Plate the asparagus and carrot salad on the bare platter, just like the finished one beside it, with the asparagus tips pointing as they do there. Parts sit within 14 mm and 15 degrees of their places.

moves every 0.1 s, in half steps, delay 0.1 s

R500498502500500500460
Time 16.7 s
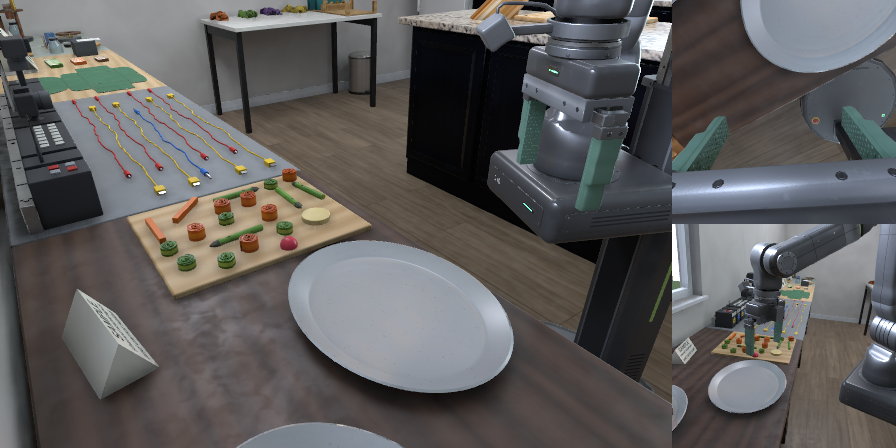C529 R562552366500600500485500599110e604442431

R489504513500500500460
R472512531500500500460
R454520549
R441524560
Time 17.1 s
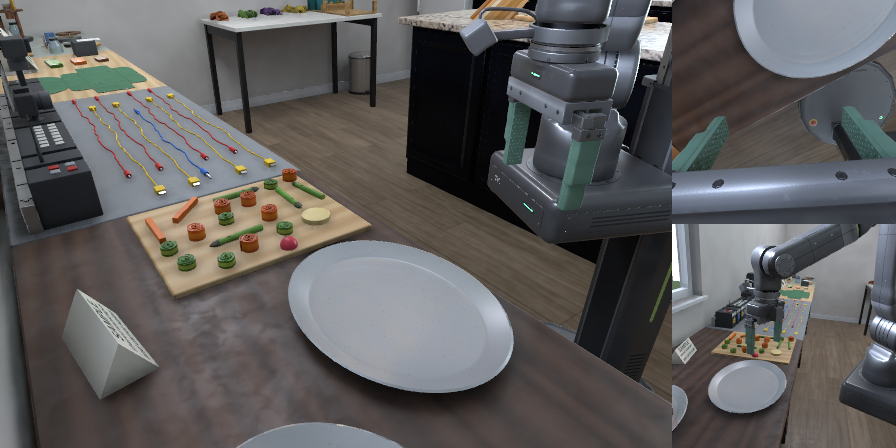C529 R558554370500600500485500599100e602442432

R432528567500500500460
R428530571500500500474
R425530574
R425530574
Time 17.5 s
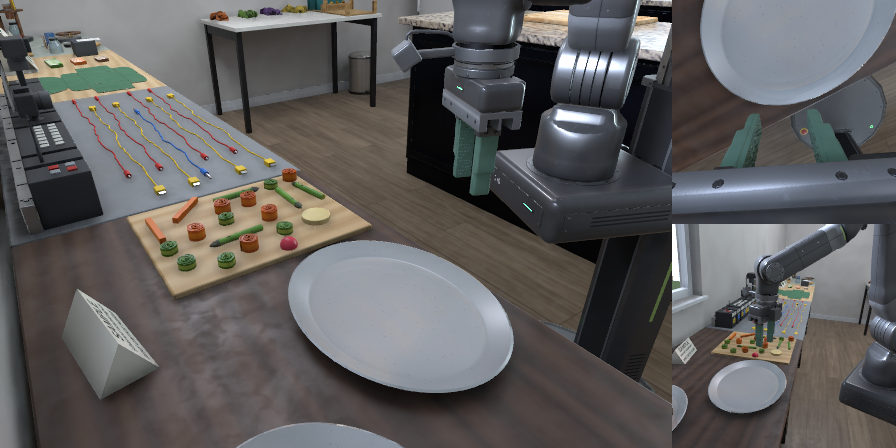C529 R540562387501600500485500599044e594443434

R427530575
R427530575
R427530575
R428532573
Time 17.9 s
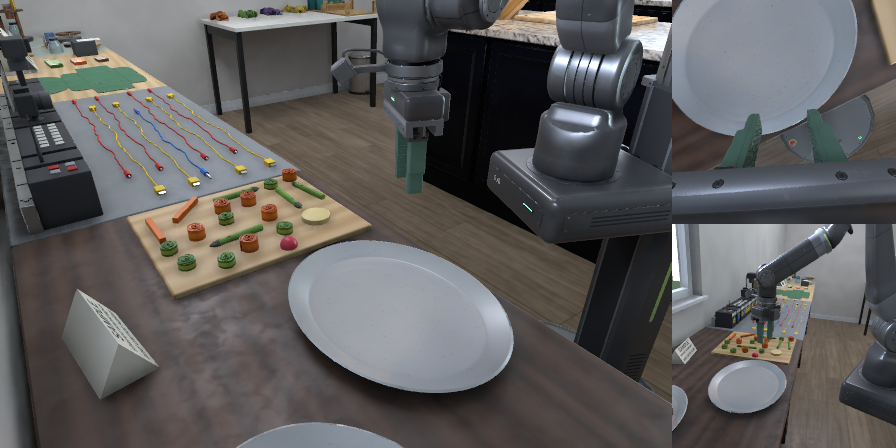C529 R524569403501600500485501599044e583446435

R428530573
R426530572
R426530572
R428530573
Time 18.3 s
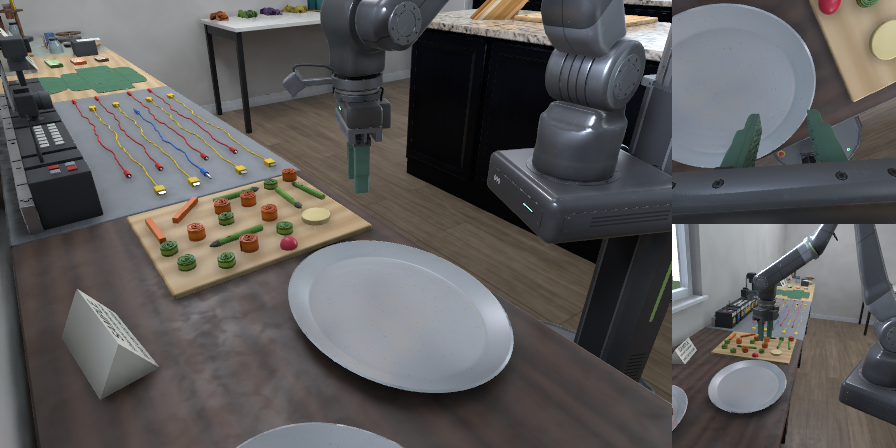C529 R507576419501600500485500599044e569451437

R427530575
R428530573
R428532573
R430532573
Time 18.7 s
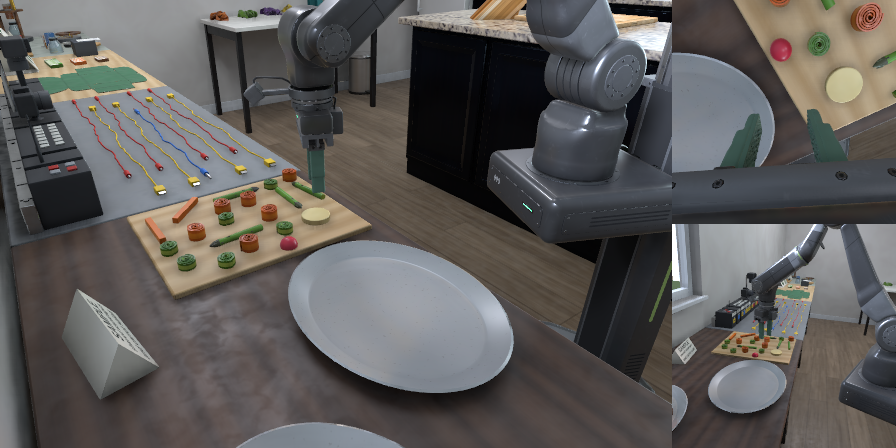C529 R491583435501600500485500599044e555458442

R430534571
R430538569
R437538564
R448536553
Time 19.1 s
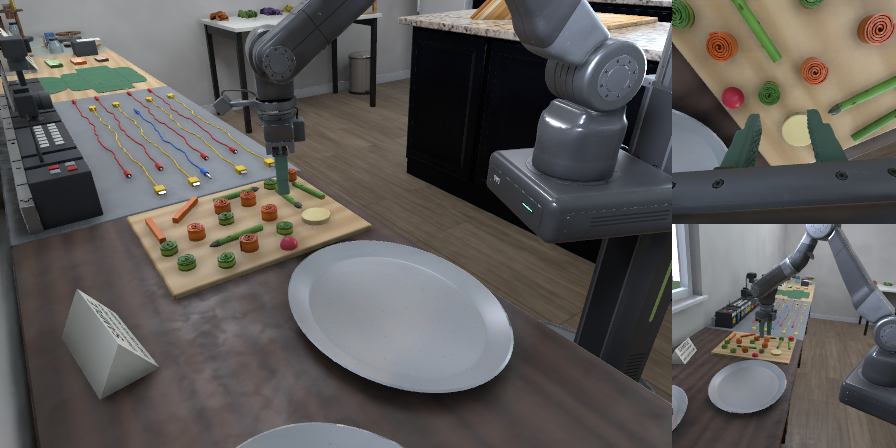C529 R477591449501600500485500599044e544466447

R464532536
R482526520
R493516509
hold
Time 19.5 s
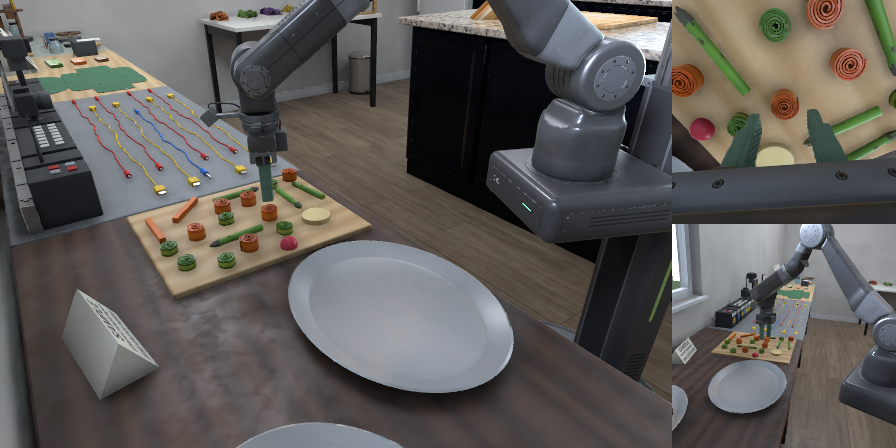C529 R470598456501600500485500599044e535474451

hold
hold
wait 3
R504496498
hold
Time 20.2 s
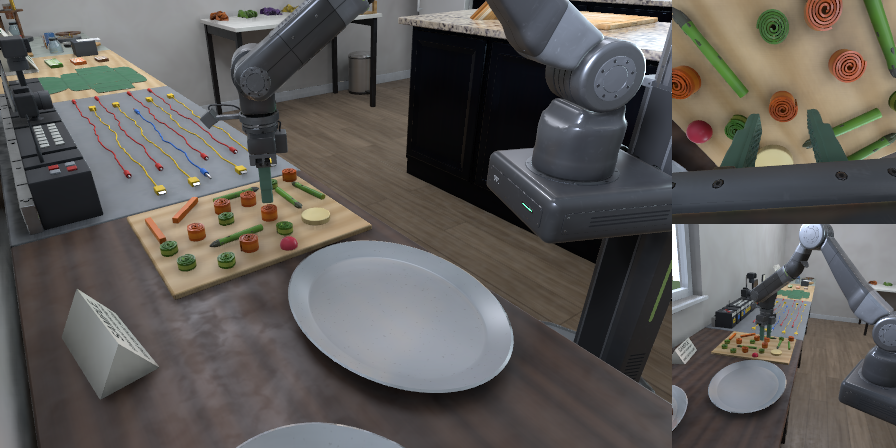C529 R470598456500600500485500599044e535474451

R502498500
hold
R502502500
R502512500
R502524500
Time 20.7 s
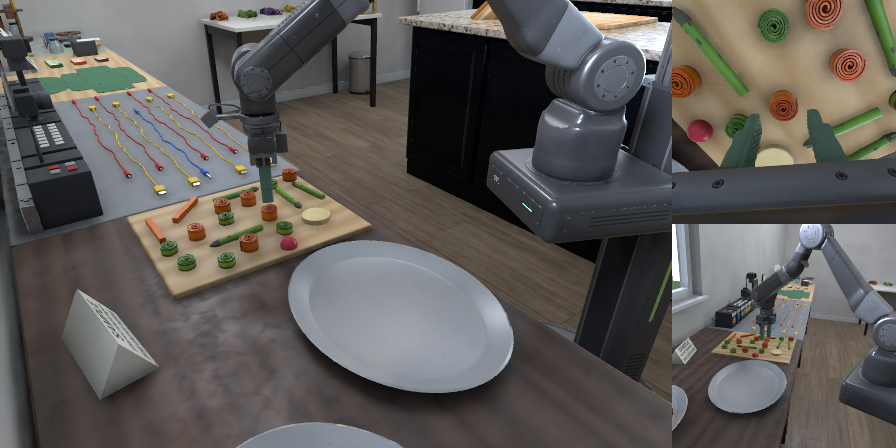C529 R470598456500600500485500599044e535474451

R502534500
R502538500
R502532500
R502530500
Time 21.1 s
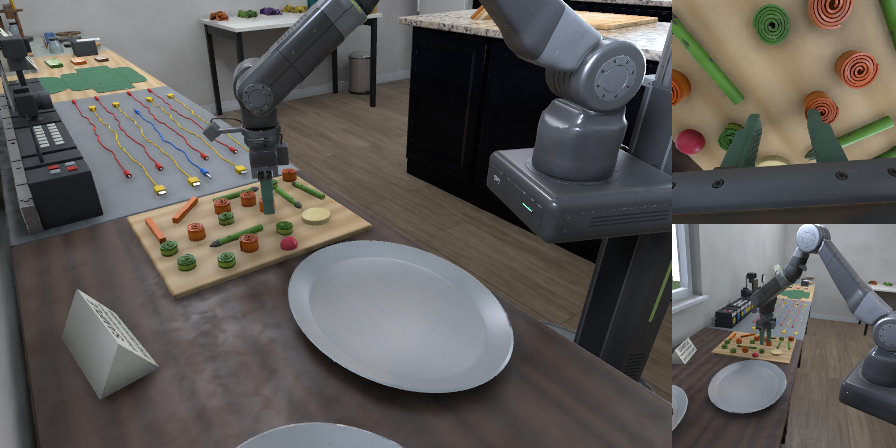C529 R470604456500600501485499599044e532477450

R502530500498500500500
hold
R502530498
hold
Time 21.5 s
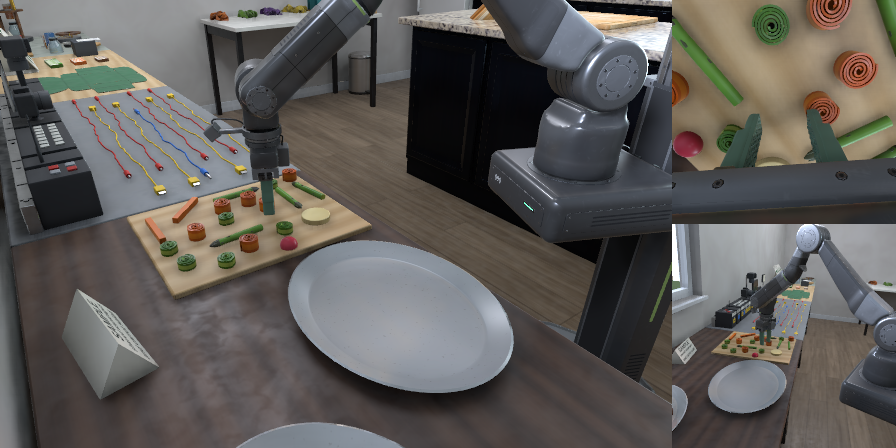C529 R470604456499600502485497599044e532478449

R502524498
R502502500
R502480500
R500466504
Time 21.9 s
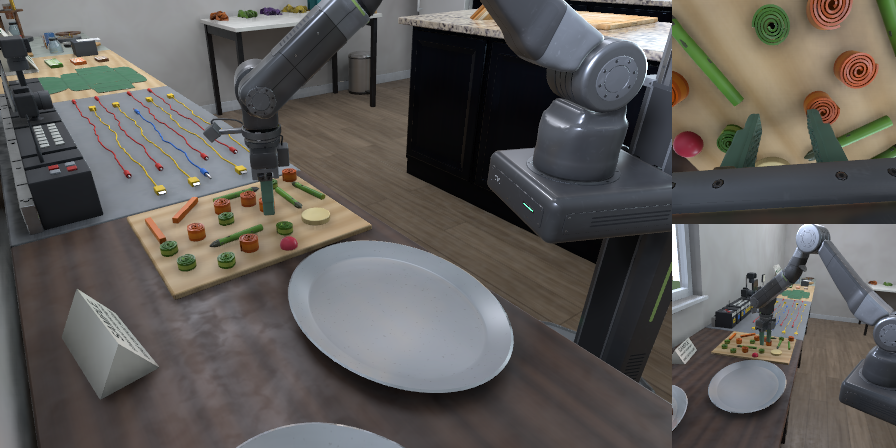C529 R470604456500600502485498599044e533477450

R499462512
R497476528
R491488541
R492496539
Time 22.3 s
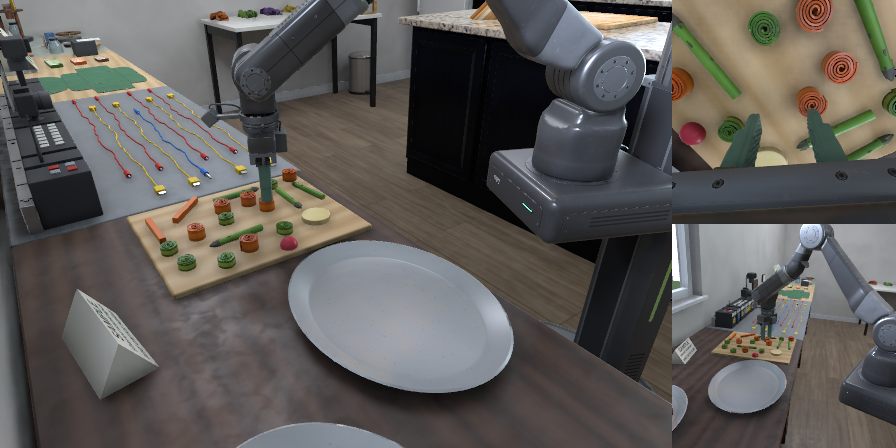C529 R469598461500600500485500599044e535474454

R495502528
R499502512
R500500504
hold
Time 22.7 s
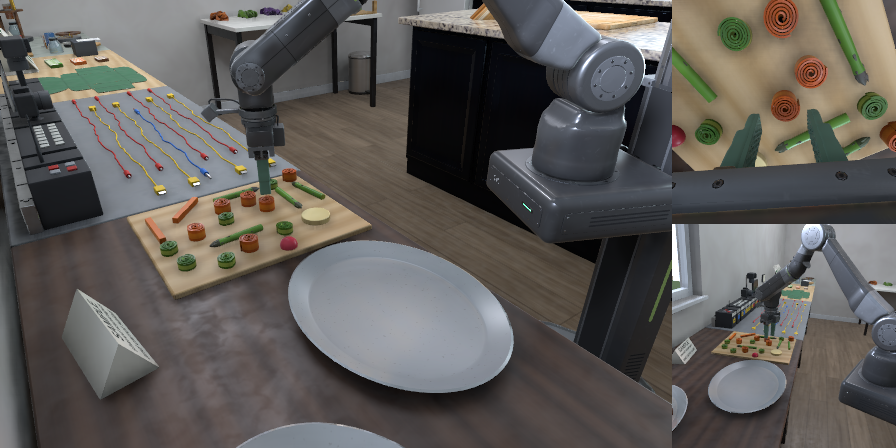C529 R467598466500600500485500599044e534475456

hold
R502500500500510500500
R502502500500520500500
R502504500500522500500
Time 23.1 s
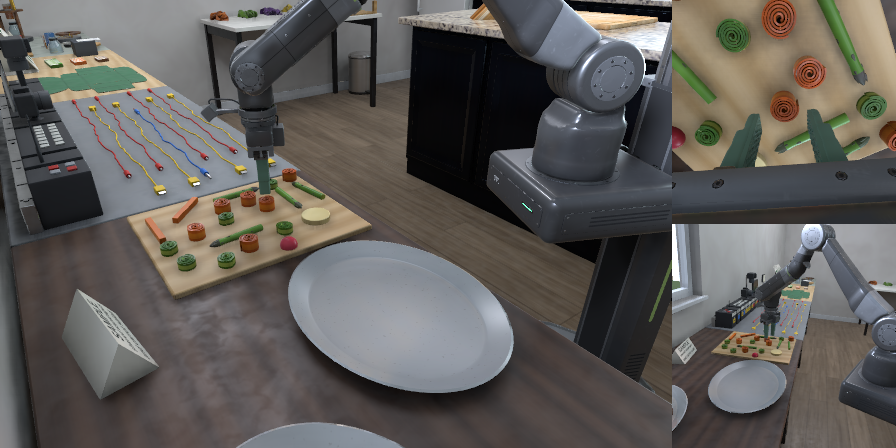C529 R467598466500600500490500600044e534475456

R502508500500520500500
R502516500500514500500
R502524500
R502530500
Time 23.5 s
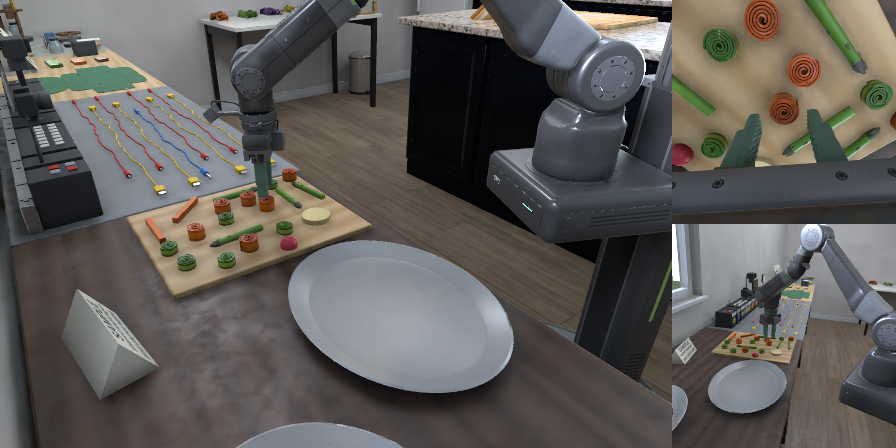C529 R467600466500600500502500600044e533476456

R502530500
R502524500
R502516500
R502508500
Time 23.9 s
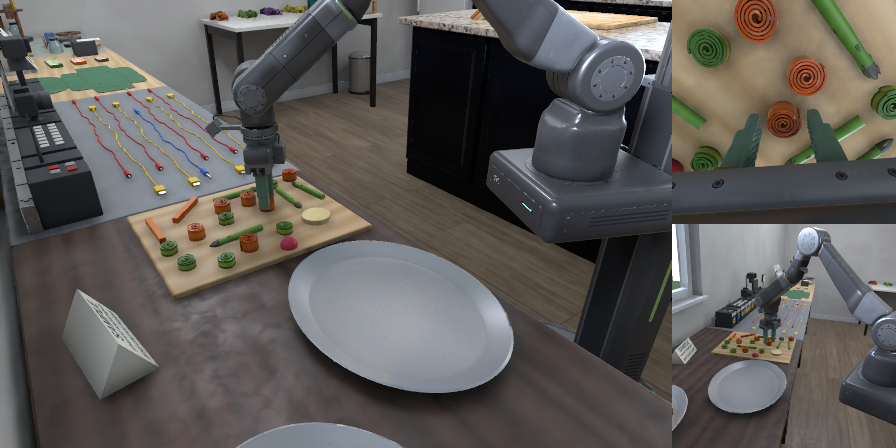C529 R467607466500600500503500600044e530480456

hold
hold
R500498500500500500497
R500498500500500500496
R502500500
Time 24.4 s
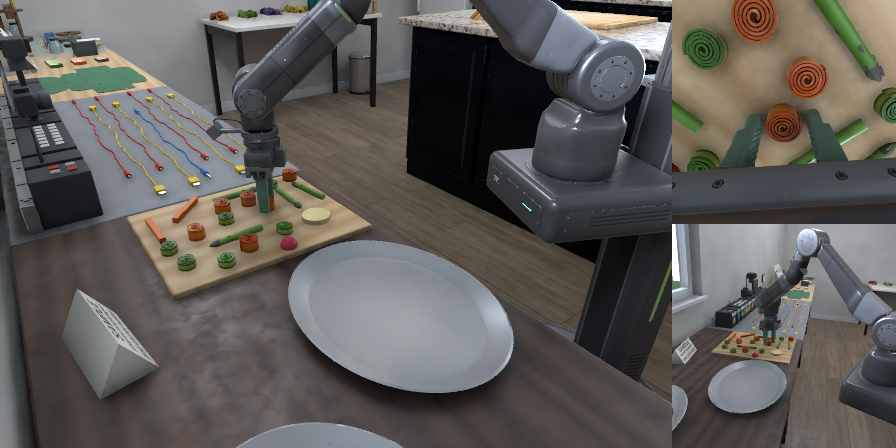C529 R467608466500600500503500600044e529481456

hold
R502498500500500500497
hold
R502498500500500500497
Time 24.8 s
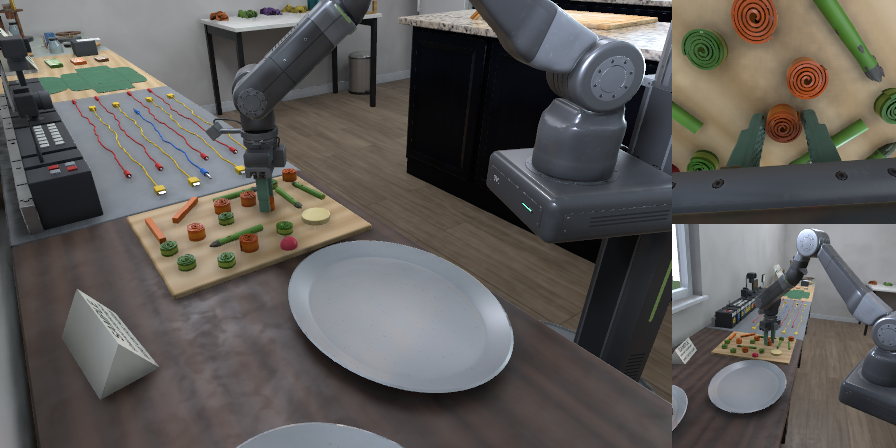C529 R467608466500600500502500600037e529481456

hold
R502498500500500500497
hold
R500498500500500502497
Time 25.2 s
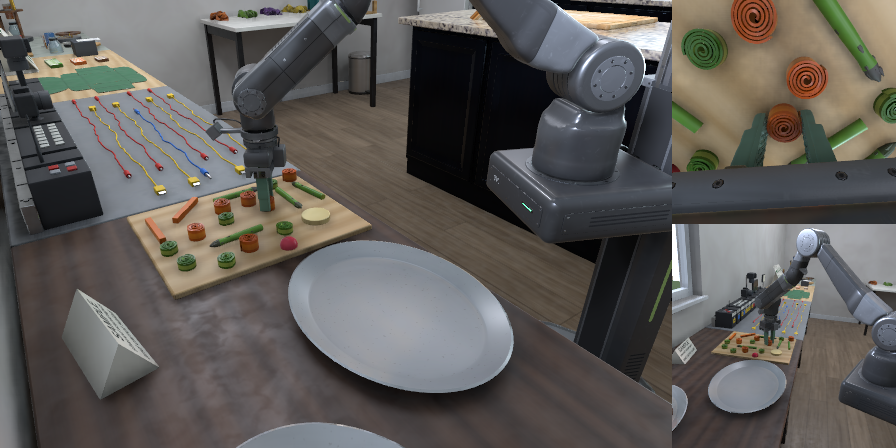C529 R467608466500600500502500600032e529481456

hold
R502494498
R502472498
R505446494
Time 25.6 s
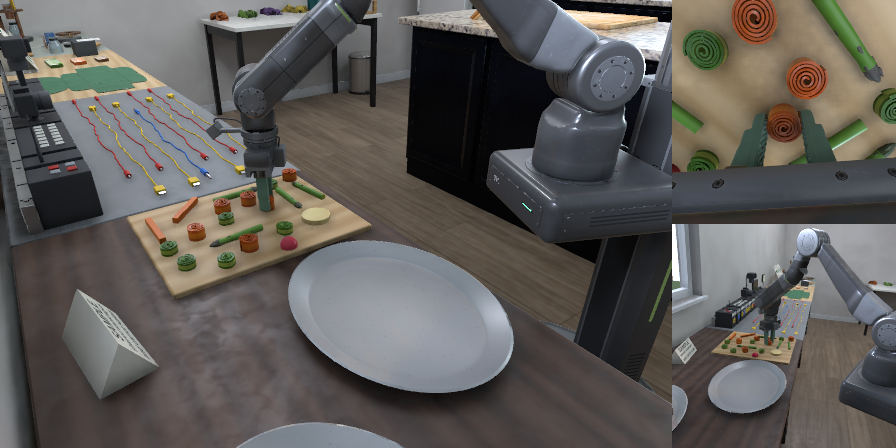C529 R467607466500600500502500600031e530479456

R521436474
R540440448
R552456425
R560472414
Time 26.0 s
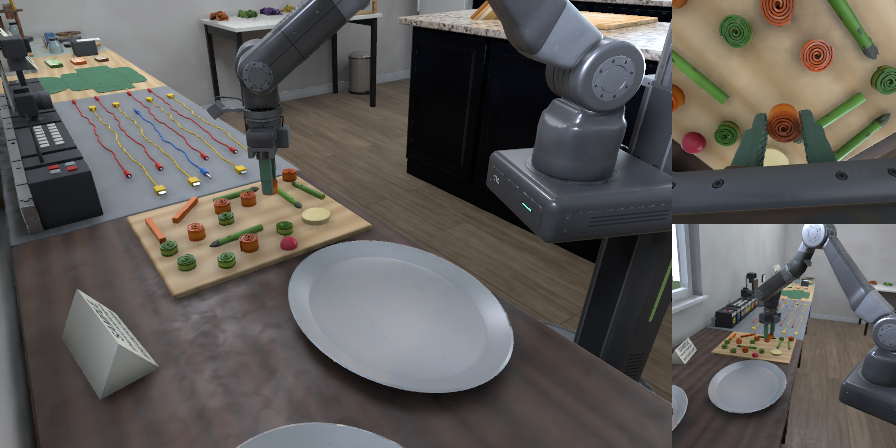C529 R473594458499600500502500600031e540469451

R564484410
R564490410
R564494410
R564496408
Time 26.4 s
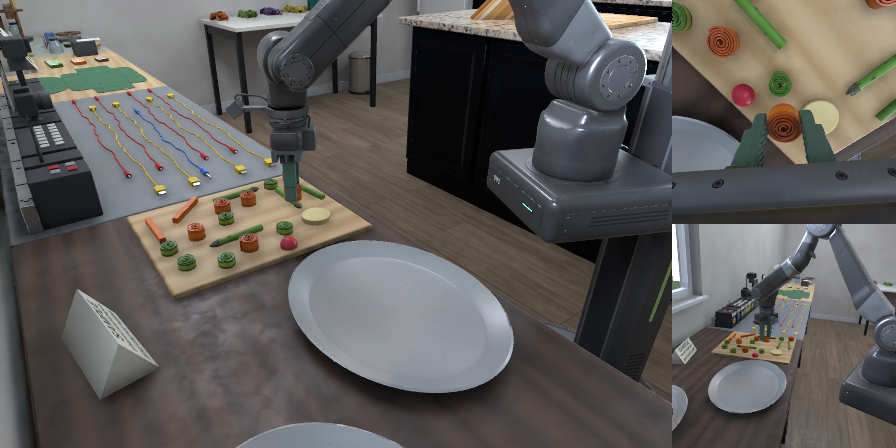C529 R487591438499600500503500600031e550463440

R566498409
R564500410
R564500410
R564498410
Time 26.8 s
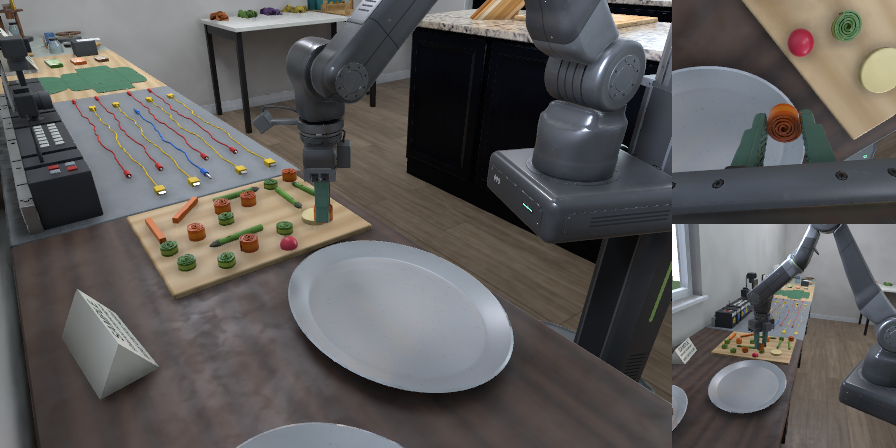C529 R501591417499600500503500600031e559460429

R564498410
R564498410
R564500410
R564502412
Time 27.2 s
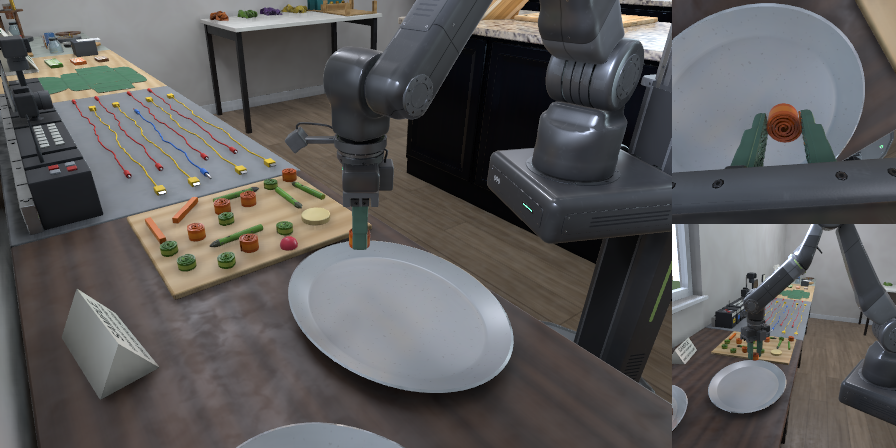C529 R515591397499600500503500600031e568459419

R564504412
R564506410
R564514410
R561522416
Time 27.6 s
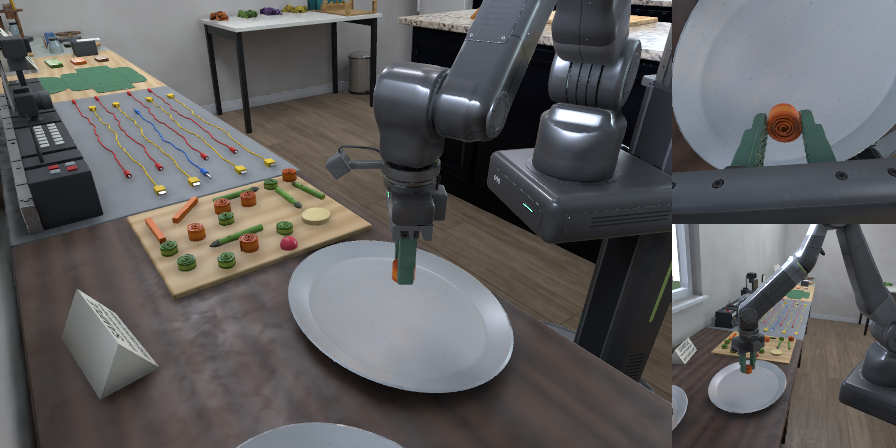C529 R527592379499600500503500600031e574460411

R550534431
R536544450
R521550476
R507548493
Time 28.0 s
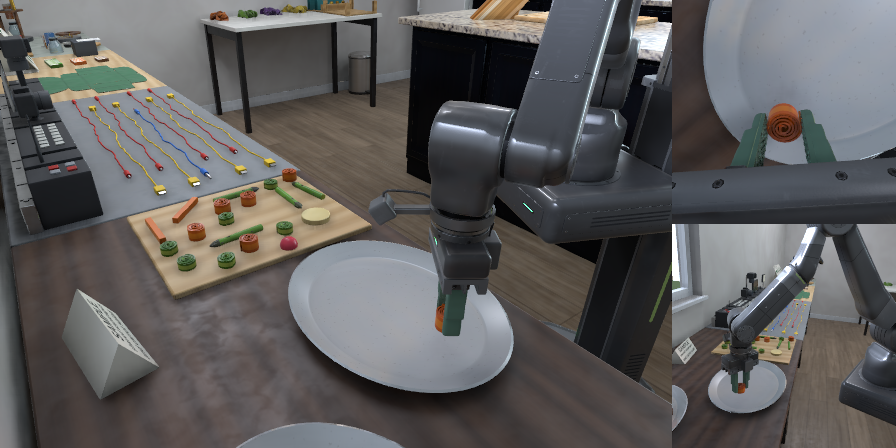C529 R539602363500600500502500600031e578468398

R502536502
R500524502
R500512502
hold
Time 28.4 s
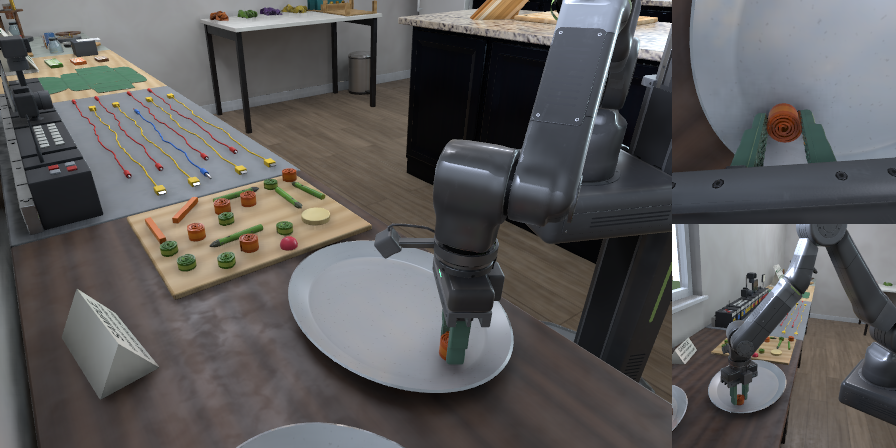C529 R539609362500600500503500600032e576472395

R502498502500500500496
R502498502500500500508
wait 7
R500498504
hold
hold
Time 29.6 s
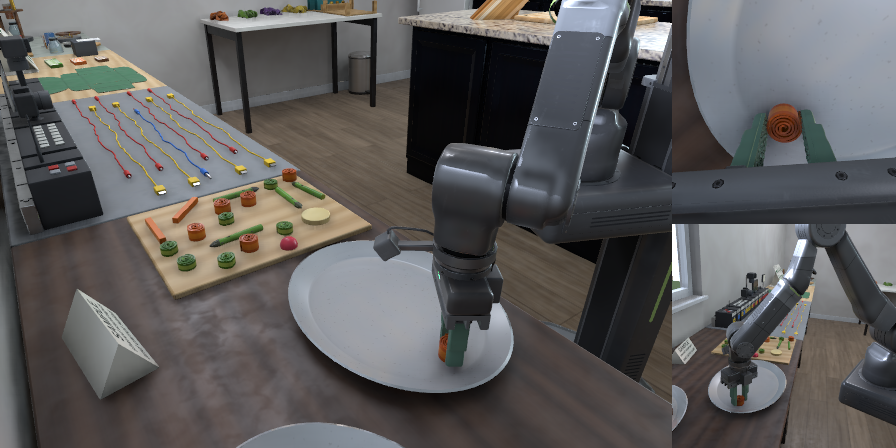C529 R539609363500600500503500600032e576472395

hold
R502500502500500500510
hold
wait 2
R500498500
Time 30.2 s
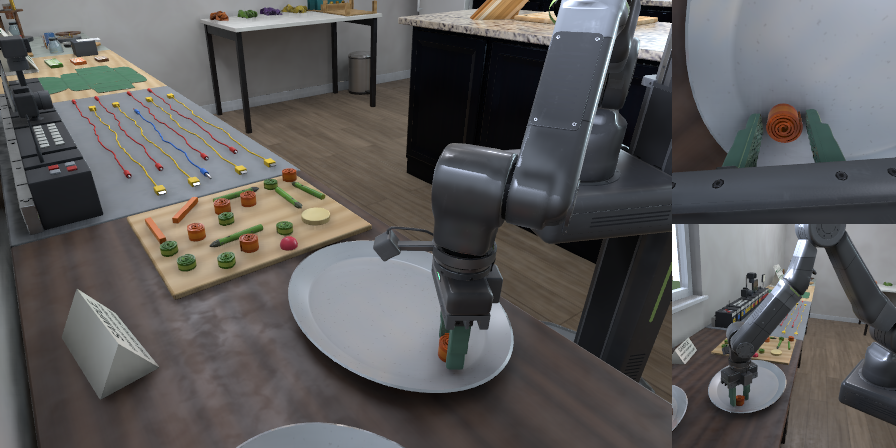C529 R539609363500600500503500600042e576472395

hold
R502484502
R502460502
R489442511500498500500
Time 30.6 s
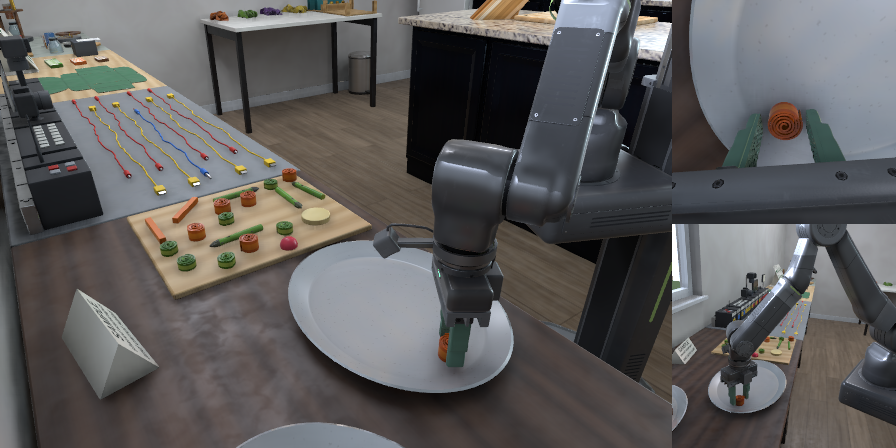C529 R539605362500600500503500600042e577469397

R467438525500496500500
R443448540500496500500
R426464550500496500500
R416480555500496500500
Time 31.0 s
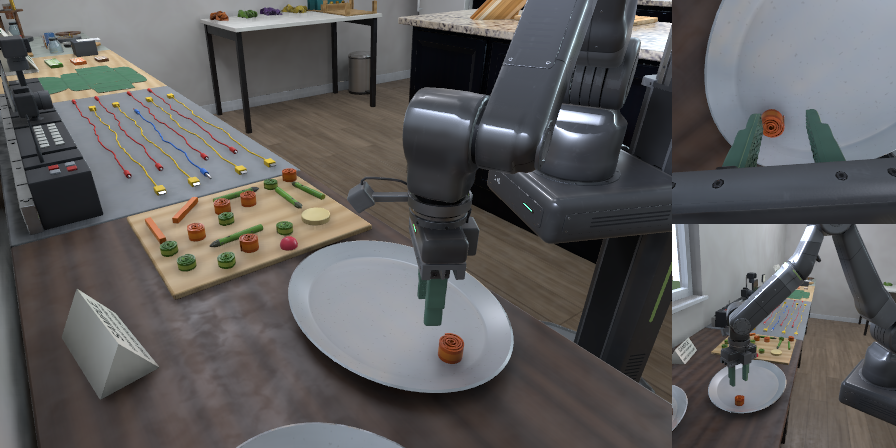C529 R527594370500600500499500600042e574464406

R413488557500494500500
R415492559500494500500
R413494559500496502500
R413496559500496502500
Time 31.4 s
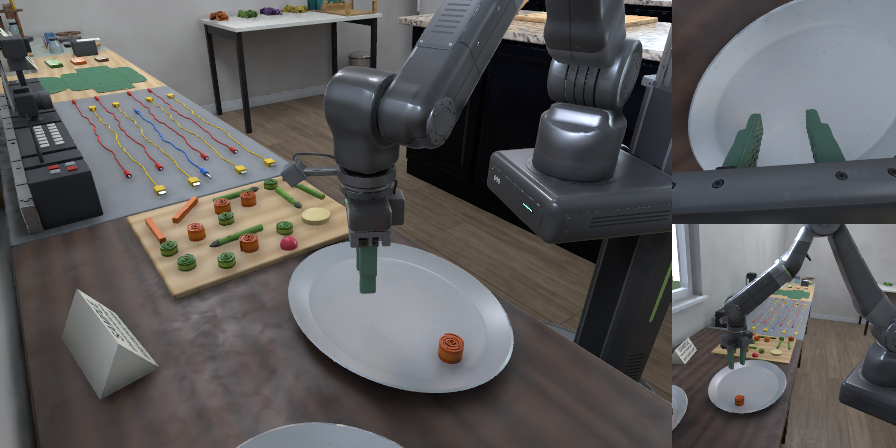C529 R510593381500600500496500600042e566465412

R415498559500494500500
R415498559502494500500
R413498559502496502500
R413500557500496502500
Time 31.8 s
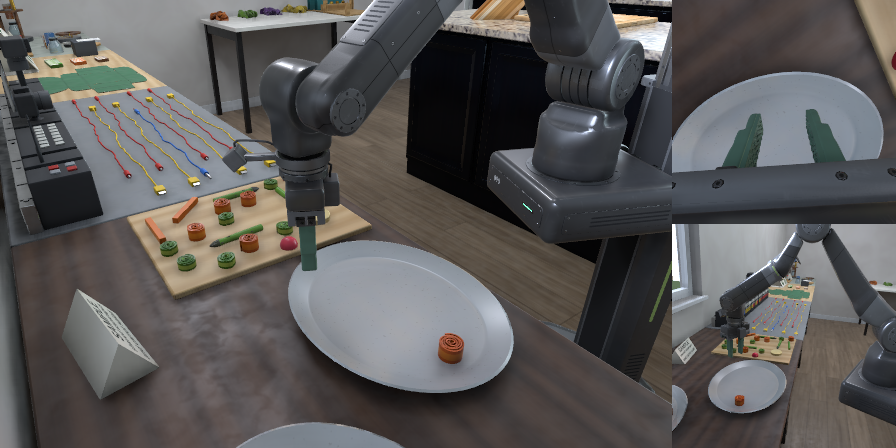C529 R488592396500600500492500600042e552470420

R415502559500496500500
R415502559500494500500
R415504559
R422508554500496502500
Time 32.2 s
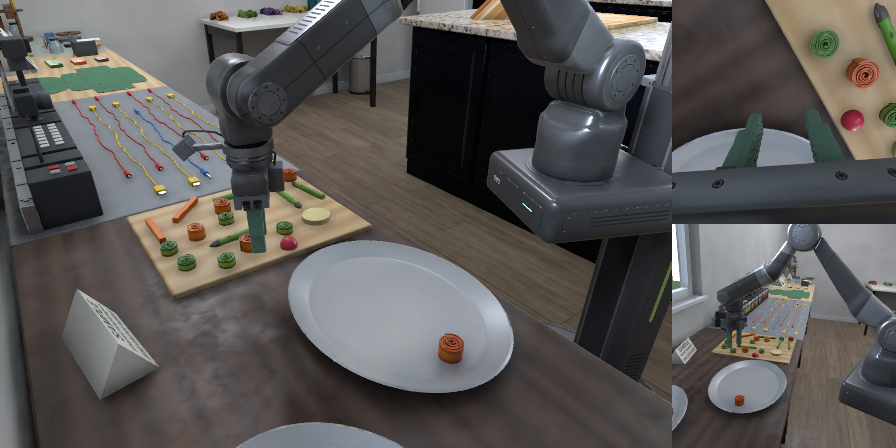C529 R469593408501600500488500599042e540478426

R433512545500494502500
R452516533
R472520519
R489516509
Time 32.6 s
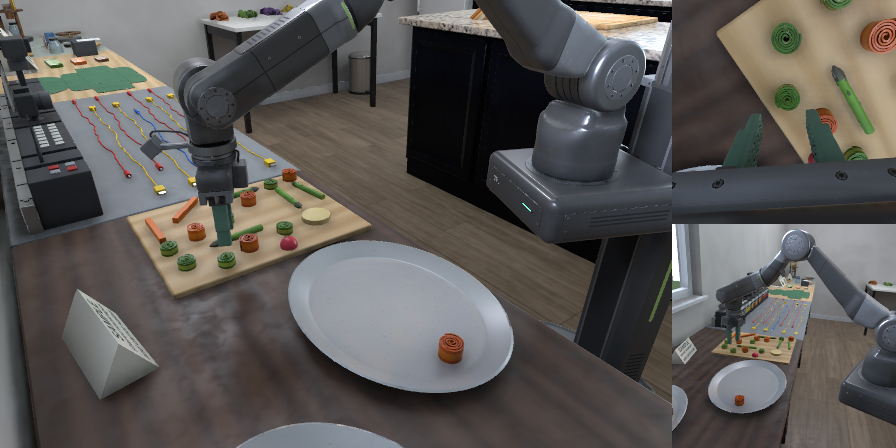C529 R457597416500600500485500599042e532485430

hold
hold
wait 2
R500512500
R502526500
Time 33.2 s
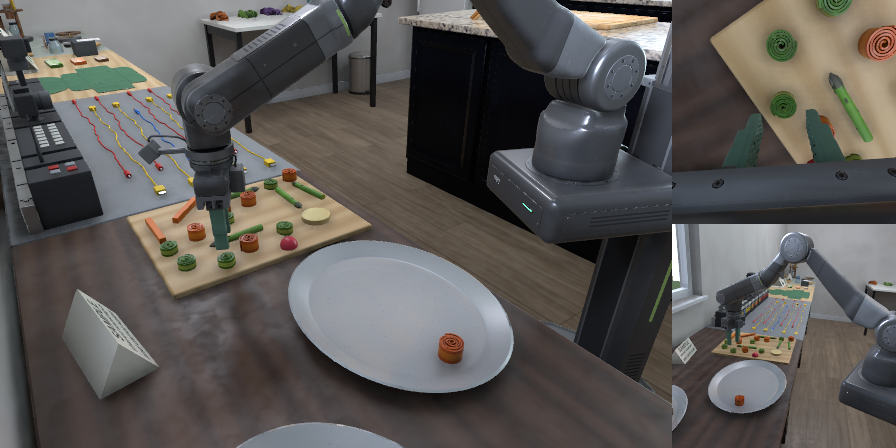C529 R457598416500600500485500599042e532487429

R502536500
R502536500500498500500
R502532500
R502522500500500500500
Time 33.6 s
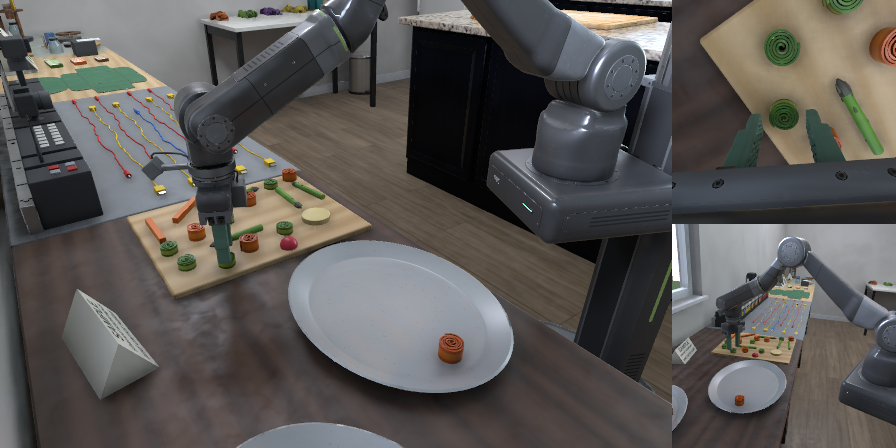C529 R457606416500600500485500599042e530490429

R502510502
hold
hold
hold
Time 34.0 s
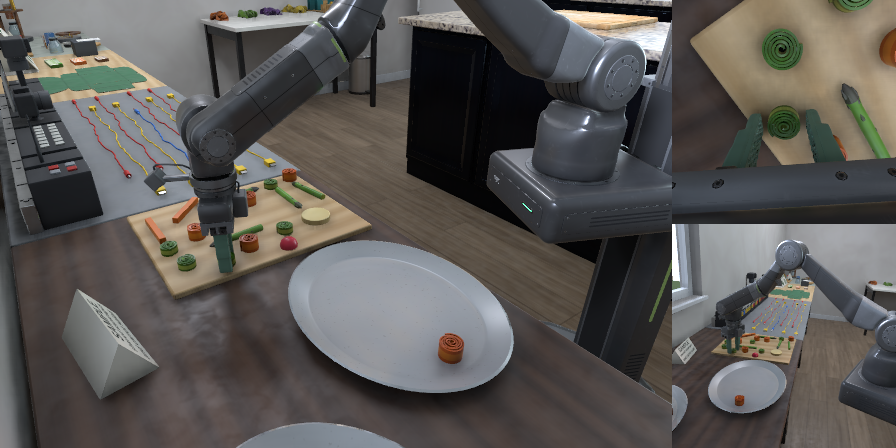C529 R457609416500600500485500599042e529492428

R502498500500500500497
R502498500500500500496
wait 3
R502498502500500500497
hold
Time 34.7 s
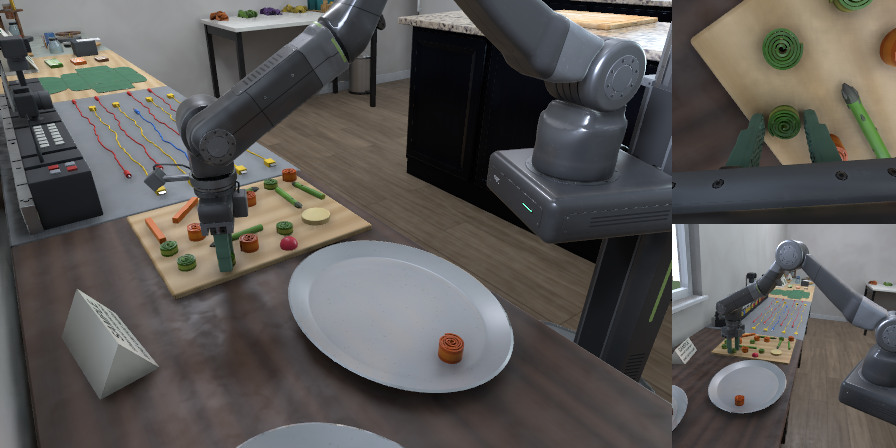C529 R457609416500600500485500599035e529492428

R500498500500500500497
hold
R502500500500500500497
R502498502
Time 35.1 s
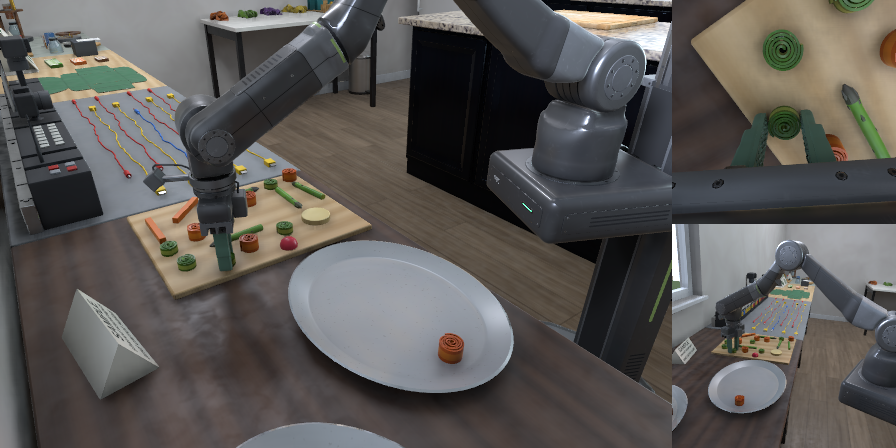C529 R457609416500600500485500599030e529492428

R502498502500500502497
hold
R502498500500500500500
R502484500
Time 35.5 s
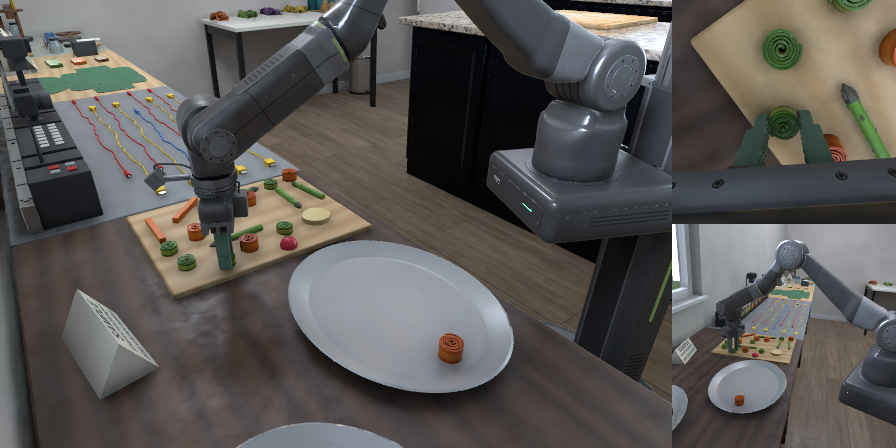C529 R457609416500600500485500599029e529492428

R502458500
R517440494
R542436482500498500500
R570446469500494500500
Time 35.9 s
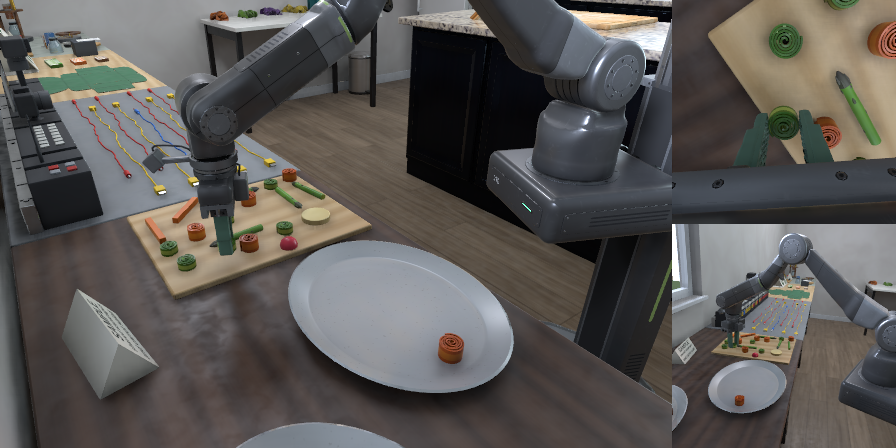C529 R461598414500600500484500599029e534483428

R587464459500494500500
R598480454500496500500
R600488455500494500500
R600490455
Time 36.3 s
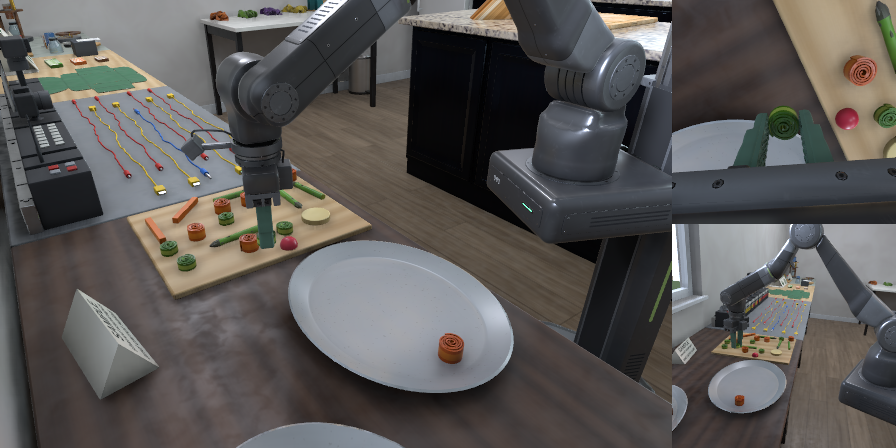C529 R481592404499600500480499598029e548471424

R600494453500496498500
R602498453498494498500
R602498455498494500500
R600498455500494500500
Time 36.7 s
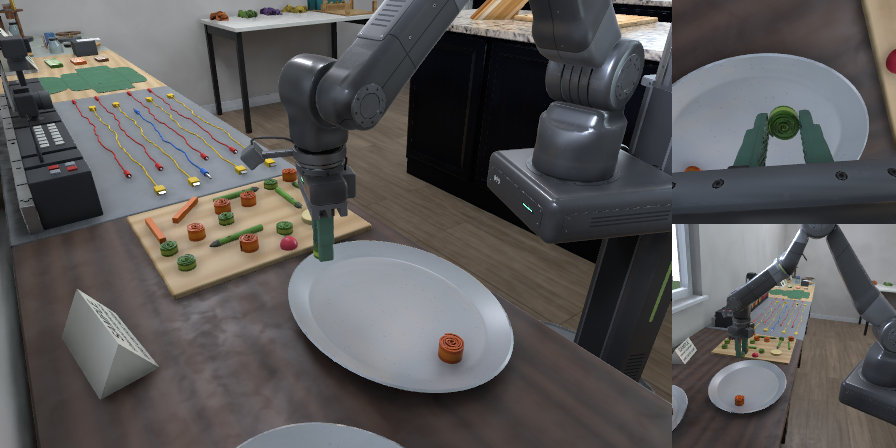C529 R501592395500600500476500597029e557466420

R600500455
R600504455500496498500
R600506455498494500500
R600512455498494500500
